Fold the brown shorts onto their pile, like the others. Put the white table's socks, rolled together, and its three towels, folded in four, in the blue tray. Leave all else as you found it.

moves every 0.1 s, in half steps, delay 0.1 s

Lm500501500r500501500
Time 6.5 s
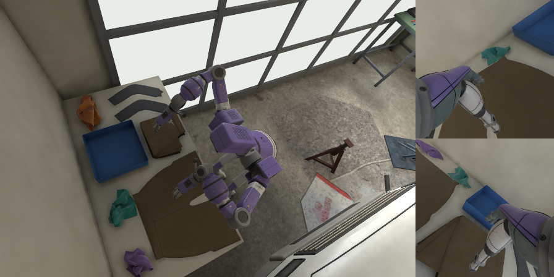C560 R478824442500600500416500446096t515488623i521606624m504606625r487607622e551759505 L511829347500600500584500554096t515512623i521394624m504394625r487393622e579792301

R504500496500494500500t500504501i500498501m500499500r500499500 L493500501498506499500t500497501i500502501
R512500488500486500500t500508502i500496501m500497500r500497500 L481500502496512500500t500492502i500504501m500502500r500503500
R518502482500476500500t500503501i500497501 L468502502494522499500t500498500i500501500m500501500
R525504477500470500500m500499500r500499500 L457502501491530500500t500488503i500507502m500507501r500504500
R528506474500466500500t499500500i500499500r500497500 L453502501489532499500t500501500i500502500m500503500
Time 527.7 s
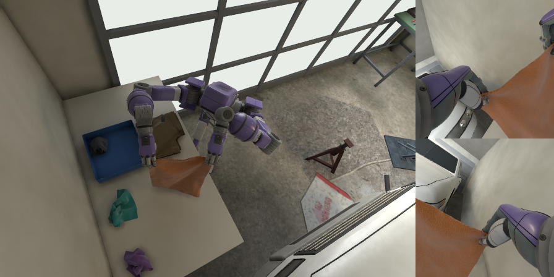C560 R475742349514590459509458410000t514536626i519549625m502550627r487547622e450751450 L534741355485590460513542590000t514457622i520444625m504444625r487449622e611742383

R498494499
hold
L500500500
hold
B500499503
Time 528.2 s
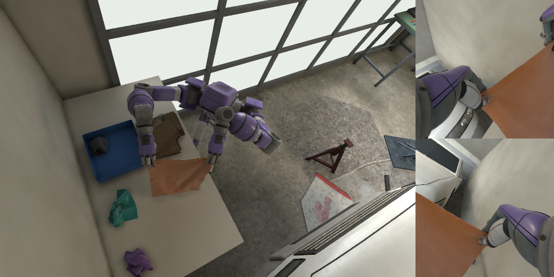C560 R474741348513590459510457410000t514536626i519549625m502550627r487547622e451750449 L534741355486590460512542590000t514457622i520444625m504444625r487449622e611741383

B500496514
B501493531
B501489547
B501486560
B502483568
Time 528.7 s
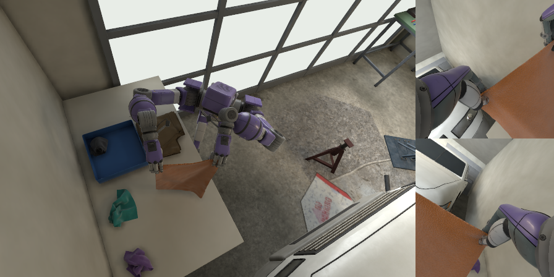C560 R488741339518590461521458412000t514536626i519549625m502550627r487547622e452750436 L547741353491590458501542591000t514457622i520444625m504444625r487449622e619741390

Lt504482492 B502483570
B502484567
B501486559
B501489546
B501493531
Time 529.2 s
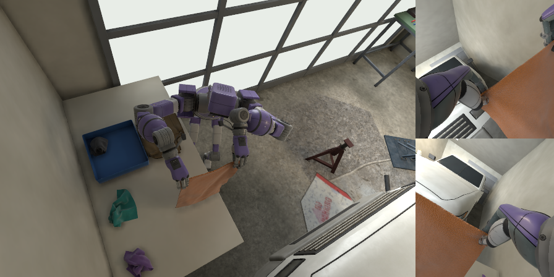C560 R512741327526590465539458418000t514536626i519549625m502550627r487547622e456750416 L567741353500590457482542589000t513457622i520444625m504444625r487449622e629741403

hold
hold
hold
hold
hold
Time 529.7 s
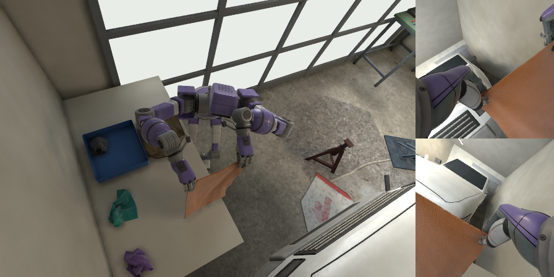C560 R517741325527590466542457420000t514536626i519549625m502550627r487547622e458750411 L571741353502590457479542588000t513457622i520444625m504444625r487449622e632741407

hold
hold
hold
hold
hold
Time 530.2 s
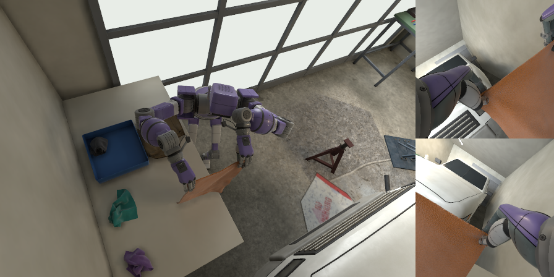C560 R517741325527590466542457420000t514536626i519549625m502550627r487547622e458750411 L570741353502590457479542588000t513457622i520444625m504444625r487449622e632741407

hold
hold
hold
hold
hold
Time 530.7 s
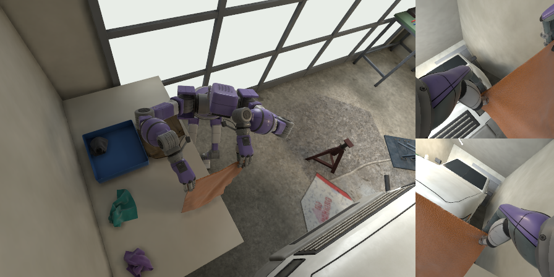C560 R517741325527590466542457420000t514536626i519549625m502550627r487547622e458750411 L570741353502590457479542588000t513457622i520444625m504444625r487449622e632741407

hold
hold
hold
hold
hold
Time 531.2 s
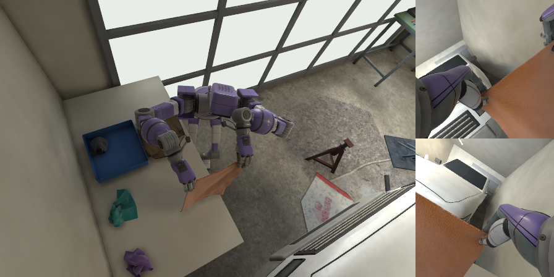C560 R517741325527590466542457420000t514536626i519549625m502550627r487547622e458750411 L570741353502590457479542588000t513457622i520444625m504444625r487449622e632741407

hold
hold
hold
hold
hold
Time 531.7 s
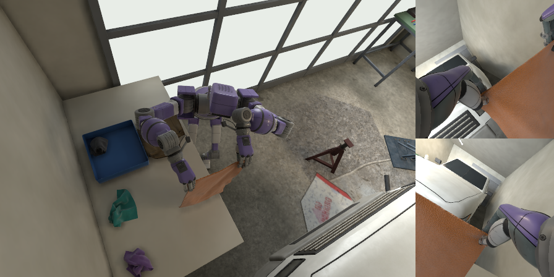C560 R517741325527590466542457420000t514536626i519549625m502550627r487547622e458750411 L570741353502590457479542588000t513457622i520444625m504444625r487449622e632741407

hold
hold
hold
hold
hold
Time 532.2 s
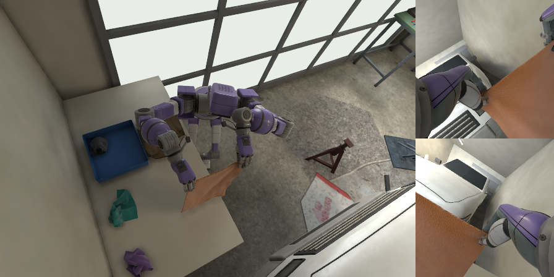C560 R517741325527590466542457420000t514536626i519549625m502550627r487547622e458750411 L570741353502590457479542588000t513457622i520444625m504444625r487449622e632741407

hold
hold
hold
hold
hold
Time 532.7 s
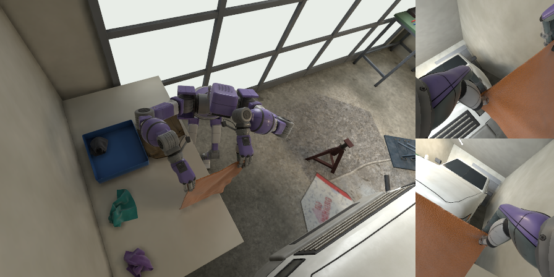C560 R517741325527590466542457420000t514536626i519549625m502550627r487547622e458750411 L570741353502590457479542588000t513457622i520444625m504444625r487449622e632741407

hold
hold
hold
hold
hold
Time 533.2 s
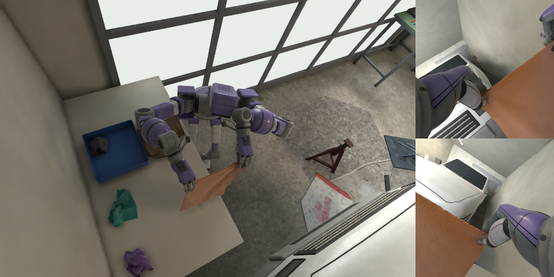C560 R517741325527590466542457420000t514536626i519549625m502550627r487547622e458750411 L570741353502590457479542588000t513457622i520444625m504444625r487449622e632741407

hold
hold
hold
R504512502 L505512503
R507528504 L509528504
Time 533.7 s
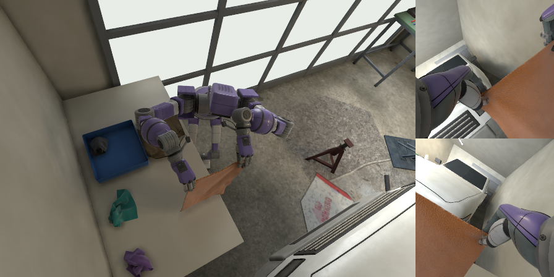C560 R517741325527590466542457420000t514536626i519549625m502550627r487547622e458750411 L570741353502590457479542588000t513457622i520444625m504444625r487449622e632741407

R513542502 L514540503
R514550498500498500500 L515548501
R516552490 L517552493
R516550481 L517552484500498500500
R517544470 L519544471
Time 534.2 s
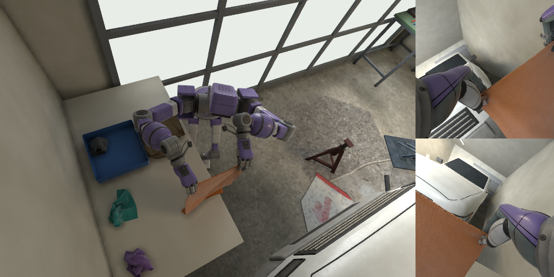C560 R521754324527590466542457420000t514536626i519549625m502550627r487547622e455756410 L575754352502590457479542588000t513457622i520444625m504444625r487449622e638749405

R519538462 L520536465
R519532461e522504478 L521534461e518522500
R522532460e525502477 L523534458e519520503
R522528460 L523528458
R522528455 L524528456
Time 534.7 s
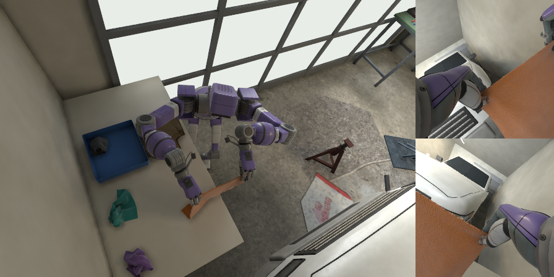C560 R526763314527590467543458420000t514536626i519549625m502550627r487547622e461758404 L580763342502590457478542588000t513457622i520444625m504444625r487449622e642755405

R522530455 L524528456
R523530458 L523530458
R522532460500500500500 L522534460
R521534461 L521536461
R519538461 L519536462
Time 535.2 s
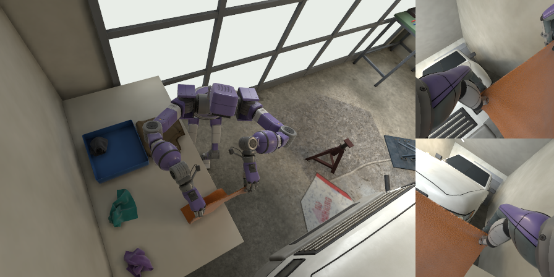C560 R531770303527590467543458420000t514536626i519549625m502550627r487547622e468761398 L585770332502590457478542588000t513457622i520444625m504444625r487449622e645761404

R519538462 L518538464
R518538464 L520538463
R520538465 L520540465e507522499
R520540465 L520540465e510516503
R517542466 L519542467
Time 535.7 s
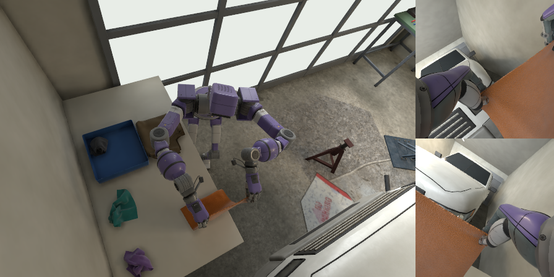C560 R536780294527590467543458420000t514536626i519549625m502550627r487547622e477766392 L590780322502590457478542588000t513457622i520444625m504444625r487449622e646767403

R516542468 L518542469
R516544468 L515544470
R515544470 L515544470
R515546470 L517546470
R515546470 L516548472
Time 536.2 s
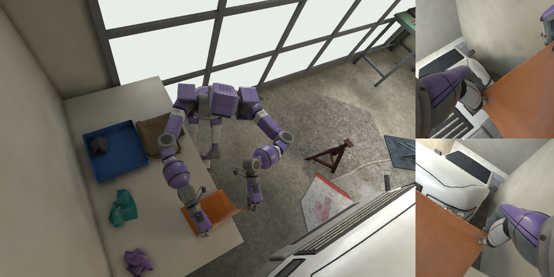C560 R540791286527590467543458420000t514536626i519549625m502550627r487547622e487772388 L595792314502590457478542588000t513457622i520444625m504444625r487449622e647773403

R514546471 L515546474
R513548473 L512548475
R512546475 L512548475
R512538481 L512538481e502512501
R506526487 L508524488
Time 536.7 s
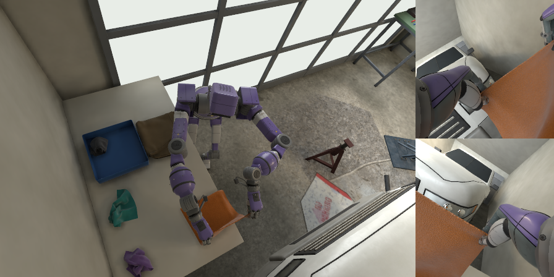C560 R544804279527590467543458420000t514536626i519549625m502550627r487547622e501778385 L598804307502590457478542588000t513457622i520444625m504444625r487449622e647780402

R503512495 L502510496
L500504500
L500500500
hold
hold
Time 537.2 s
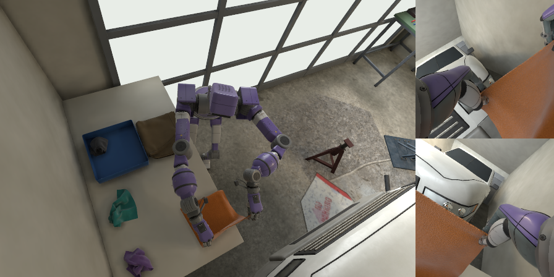C560 R545806278527590467542458420000t514536626i519549625m502550627r487547622e507779384 L599806306502590457478542588000t513457622i520444625m504444625r487449622e647781402

hold
hold
hold
hold
hold
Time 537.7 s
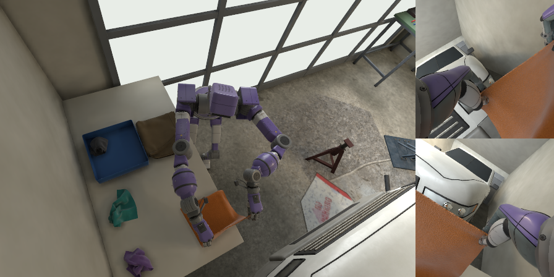C560 R545806278527590467542458420000t514536626i519549625m502550627r487547622e507779384 L599806306502590457478542588000t513457622i520444625m504444625r487449622e647781402

hold
hold
hold
hold
hold
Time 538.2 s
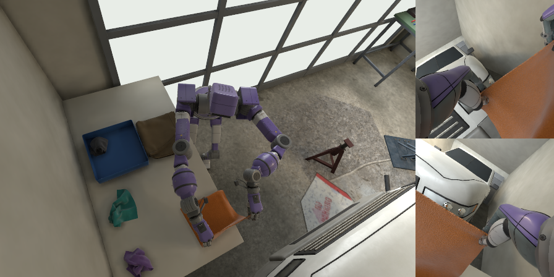C560 R545806278527590467542458420000t514536626i519549625m502550627r487547622e507779384 L599806306502590457478542588000t513457622i520444625m504444625r487449622e647781402

hold
hold
hold
R493504510 L495506511
R485512522498500499500e407512508 L487514522498500499500
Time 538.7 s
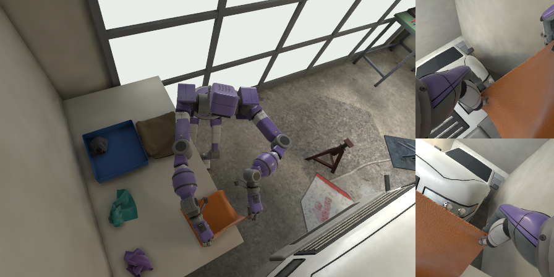C560 R545806278527590467542458420000t514536626i519549625m502550627r487547622e507779384 L599806306502590457478542588000t513457622i520444625m504444625r487449622e647781402

R476524535496500498500e385510517 L478522536496500500500
R476530544497500496500e395508522 L475526541
R476532548497500496500 L478530545498500499500
R474532548 L476530544496500498500
R473534545497498496500 L474534543496500500500
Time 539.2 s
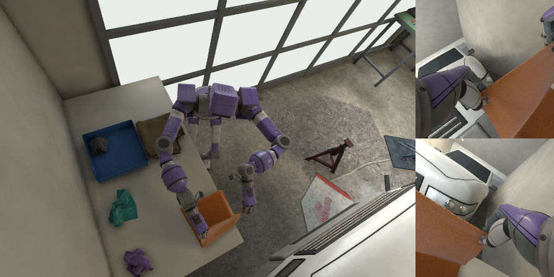C560 R538813288528589464541455421000t514536626i519549625m502550627r487547622e478782390 L593813317502589454479545586000t513457622i520444625m504444625r487449622e649785404

R476536544497498496500 L475536541496500500500
R477538542496500498500 L478536540496500498500e503518504
R477540542496500498500 L478538540496500498500e499518502
R477540542496500496500 L479538539495500497500e497522501
R479542539496500496500 L480540537495500497500e496526500
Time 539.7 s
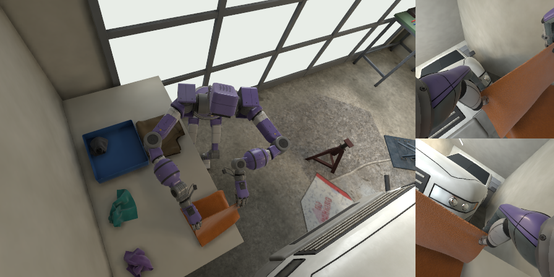C560 R533821298530587461540451423000t514536626i519549625m502550627r487547622e467784395 L587821327503587450479549585000t513457622i520444625m504444625r487449622e650789404

R479544539495498497500 L480542537496500500500e494526499
R481544538495498497500 L480544537496500500500e492526498
R480542535496500498500 L479542534495500497500e490528497
R480546535496500498500 L478546536495500497500e486532497
R481544533495500497500 L480544535494500499500e489528499
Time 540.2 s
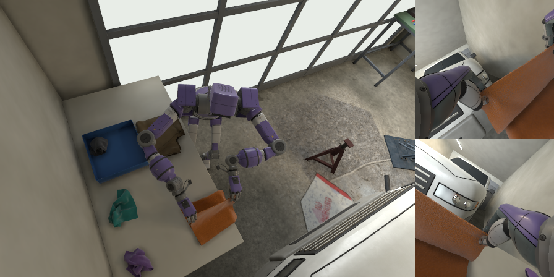C560 R528832308532584457539447425000t514536626i519549625m502550627r487547622e457795403 L582832336504584446480554582000t513457622i520444625m504444625r487449622e648797404

R480548535496500496500 L480548535
R479546534496500496500 L481546533495500497500
R481546533495500497500 L481546533495500497500
R482546531495500497500 L482546531494500499500
R482548531495500497500 L482548531496500500500
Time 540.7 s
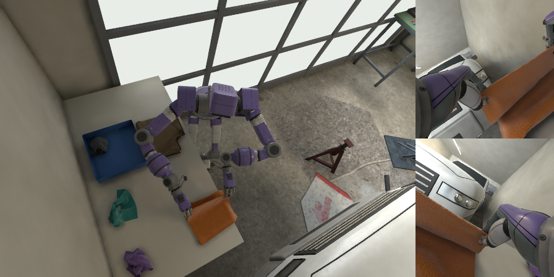C560 R522845317535581453537442428000t514536626i519549625m502550627r487547622e451810415 L576845346505581441481558579000t513457622i520444625m504444625r487449622e643807404

R483548530495500497500 L483548530496500498500e479532501
R484548528 L483548530496500498500e478530500
R488538521496500498500 L488536521496500500500e484524501
R491526513 L491526513
R496514507 L496512507498500499500
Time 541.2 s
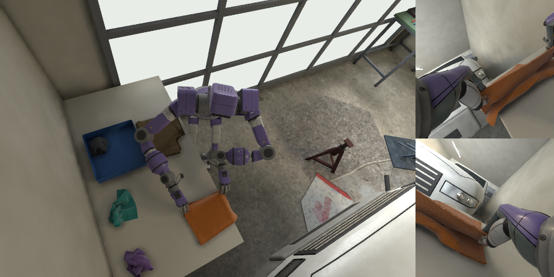C560 R519855323536579450537439430000t514536626i519549625m502550627r487547622e450818423 L573855351505579439481561577000t513457622i520444625m504444625r487449622e639814404

hold
L500502500
hold
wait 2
R502500501
hold
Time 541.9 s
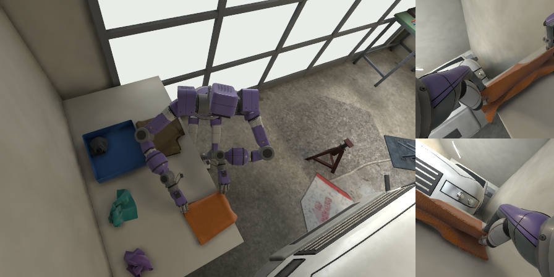C560 R518856324536579450536439430000t514536626i519549625m502550627r487547622e450820424 L573856352506579438481561577000t513457622i520444625m504444625r487449622e638815405

hold
hold
R500502500 L496500509500496500500
R497504501498498499500 L488502519500492500500
R497506501 L484504523500490500500
R495506502 L486502520500490500500
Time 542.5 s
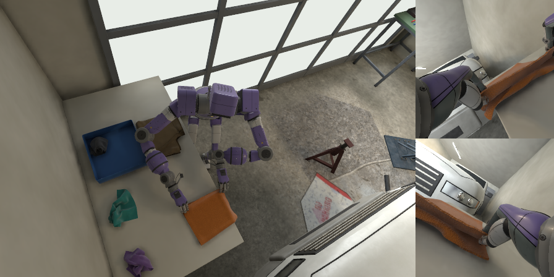C560 R518857324537578450537438431000t514536626i519549625m502550627r487547622e450820424 L571856354508579439478561576000t513457622i520444625m504444625r487449622e636816404

L491502513
hold
hold
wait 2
R502500496t504531487 L502498496t504484494i500513496
R504498493t503525491i500489496m502493496r500502500 L502496492t504487495i500511496m501505498
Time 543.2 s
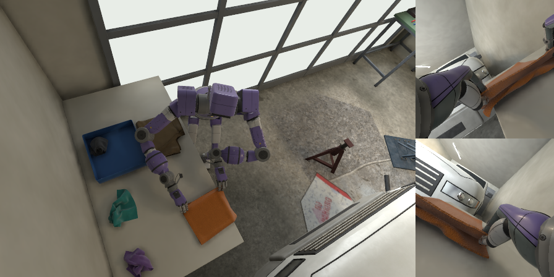C560 R518857324537578450537438431000t514536626i519549625m502550627r487547622e450821424 L570857357510579439476561575000t513457622i520444625m504444625r487449622e633819404

R504496491t501509497i502503501m501503498r500508500 L504496488499498497500t503492497i500508497m500503499r500497500
R504494491t501506498i502502500m501502498r500506500 L503496490t502501500i500502499m500500499r500494500
R504494493t501499499i501510501m501507499r501508500 L501494494t501511502i500494500m500494500r500489500
R502494496t500503498i500505499m501503499r500502500 Lt501508502i500497500m500497500r500494500
R497496505502500501500t500498498i500510497m501507499r500506500 L498496504t501512502i500491501m500493501r500492500
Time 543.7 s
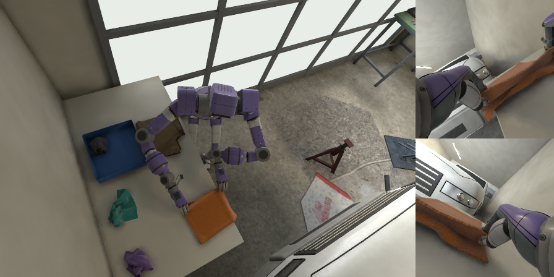C560 R519856322537578449537438431002t515536625i521552626m504554625r487554621e451820422 L570856354511578439476562575003t515461623i521443625m504442625r487443622e633818404

R494498513t500492500i500510497m500510500r500509500 L494496513i500494500m500495500r500494500e493496496
R486498524i500510500r500510500 L485496526t500504500m500496500e487502496
R481498538t500496501i500503502m500503501r500505500 L480498537i500500499m500499500r500499500e479510497
R477498542t500497500i500501501m500501500r500503500 L477500542i500499500m500499500r500499500
R477496542t500497500i500502500m500502500r500503500 L477496542t500502500i500498500m500498500r500498500e478528509
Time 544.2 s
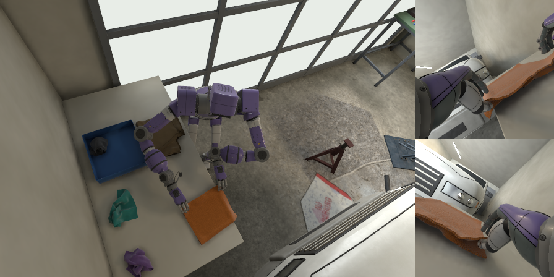C560 R516855328536579450537439430020t515530625i521565625m504565625r487565621e446819429 L567855360511578439476562575021t515471624i521435625m504435625r487434622e629820403

R479488539t500496500i500503500m500503500r500503500 L479486539500500500500t500503500i500497500m500497500r500497500e488560534
R483476534 L480476535e490578553
R488466530t500496500i500503500m500503500r500503500 L486468529t500504500i500497500m500497500r500497500e488570552
R488460523t500498500r500502500 L489460522e484556546
R489458517t500496500i500504500m500504500r500504500 L492456516t500504500i500496500m500496500r500497500e481546538
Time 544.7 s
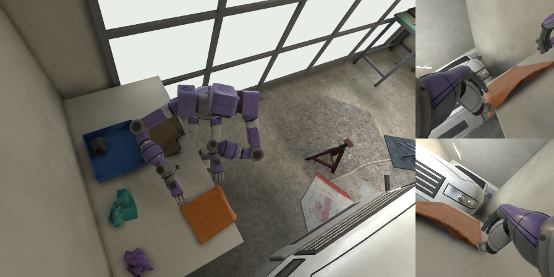C560 R512851336536579450537438430028t515525624i521568625m504568625r487569621e441815436 L562850369511579439476561575028t515475624i521432625m504432625r487431622e626833411

R494456513t500498500i500502500m500502500r500502500 L494458513t500502500e479536530
R496464509t500497500i500502500m500502500r500502500 L496466509t500502500r500498500e481524520
R497476505 L497476505e486514511
R499490502 L497488501e493506505
R500494500 Le496504503
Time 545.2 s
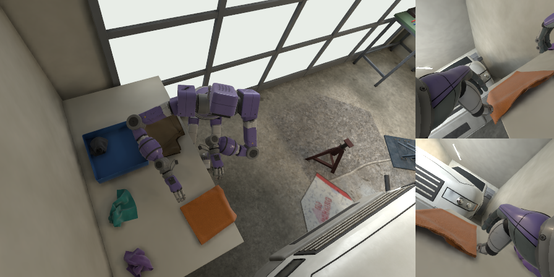C560 R510841339536579450537439430036t515521624i521572625m504572625r487573621e437808438 L561841372511578439476562575035t515478624i521428625m504428625r487427622e622841418

hold
L500500500
hold
B500501499
B500503497
B500506495
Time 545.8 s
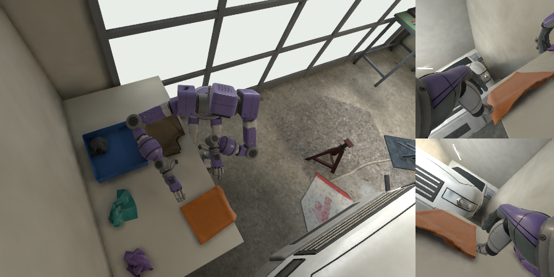C560 R510841340536579450537439430036t515521624i521572625m504572625r487573621e437808438 L561840372511578439476562575036t515479624i521428625m504428625r487427622e621841418

B500508493
B500510491
B500512489
B501514487
B501517485
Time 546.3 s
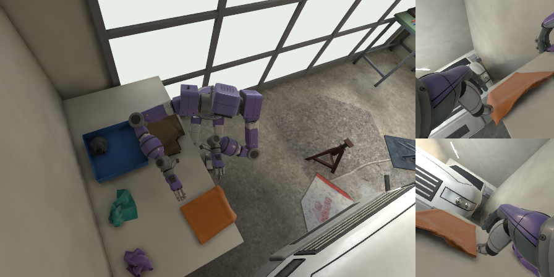C560 R510841341535579449535439429036t515521624i521572625m504572625r487573621e440808441 L562840372509578438479562576036t515479624i521428625m504428625r487427622e624841417

B501519483
B500521482
B500523480
B501525478
B501526476
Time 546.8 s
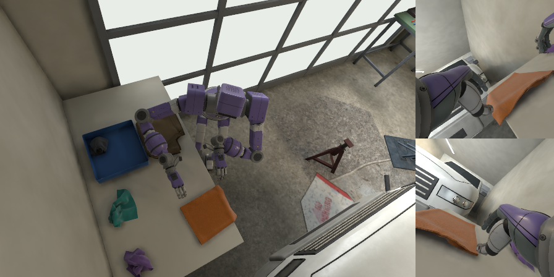C560 R512841344531579447530439427036t515521624i521572625m504572625r487573621e448808448 L566840372505578438484562577036t515479624i521428625m504428625r487427622e630841412

B501529474
B501530473
B501532472
B501533471
B502534470
